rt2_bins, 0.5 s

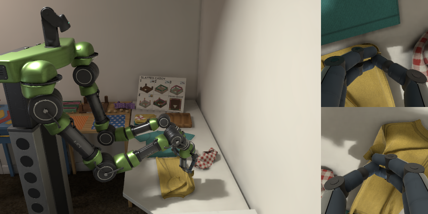R 643 39 94, 15 -1 -99, -76 -64 -11, 0, tips 0 -2 140, 12 5 144, -12 6 144. L 592 268 45, 14 4 -99, 97 -19 13, 0, tips 0 5 141, 12 -5 144, -12 -6 144. Base. Camera 594 -1108 914, -8 92 -38, 100 9 0

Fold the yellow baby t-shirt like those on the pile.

0 95 123 125 132 103 129 255 128 128 128 128 128 128 128 128 128 119 127 128 131 102 126 255 128 128 128 128 128 128 128 128 128 128 128 128
